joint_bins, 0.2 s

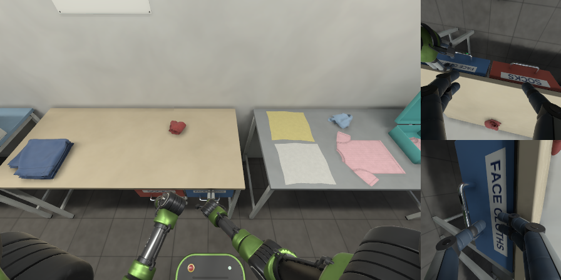R joints -39 5 56 -11 -51 45, 486 -3 724, 80 -1 -61, 61 0 80, 21, tips 0 -18 146, 12 20 148, -12 20 148. L joints -18 -20 110 -37 -86 -60, 403 186 873, 37 -12 -92, -2 99 -14, 109, tips 0 64 146, 12 -62 147, -12 -62 147. Torso joints 746. Base. Head 0 52. Camera 108 2 1745, 62 0 -78, 0 -100 0

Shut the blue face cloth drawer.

128 112 157 131 115 125 56 128 126 128 128 128 128 128 128 128 122 136 127 122 119 125 231 128 130 128 128 126 128 128 126 128 128 128 128 128 128 128
